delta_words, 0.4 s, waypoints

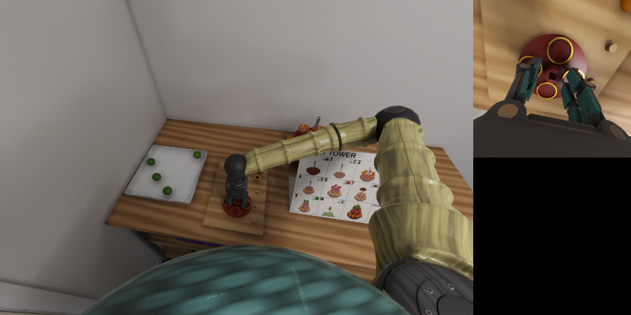R 1 768 415, 1 100 -1, 99 -1 -17, 48. Base. Head -13 50. Camera 817, 0 76 65, 100 0 0

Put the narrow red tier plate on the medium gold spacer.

R down 7 tipaway 0 close 40 B500500500
